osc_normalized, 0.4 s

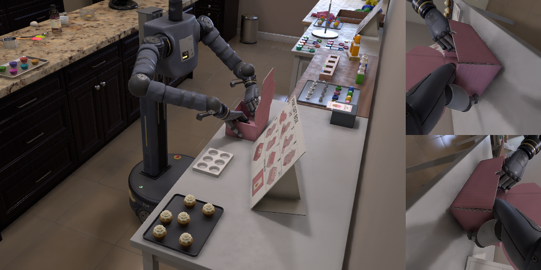R 571 -238 23, 59 6 -80, -13 99 -2, 11, tips 12 34 124, 21 60 124, 4 61 124, -12 60 121, -28 61 109. L 553 -25 30, 58 7 -81, -13 99 -1, 10, tips 11 -38 123, 21 -62 124, 4 -63 124, -12 -64 121, -28 -65 109. Base. Camera 1232 -1685 964, -44 74 -52, 85 52 3

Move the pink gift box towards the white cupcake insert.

[-0.019, -0.003, 0.359, -0.075, 0.202, -0.059, 0.38, 0.012, -0.077, 0.007, 0.000, 0.048, 0.003, 0.000, 0.045, 0.003, 0.000, 0.049, 0.003, 0.000, 0.054, 0.000, -0.015, 0.000, 0.369, 0.035, 0.226, 0.066, 0.33, 0.018, 0.098, 0.010, 0.000, -0.051, 0.008, 0.000, -0.045, 0.007, 0.000, -0.042, 0.000, -0.001, -0.050, 0.000, 0.000, 0.000, 0.000]
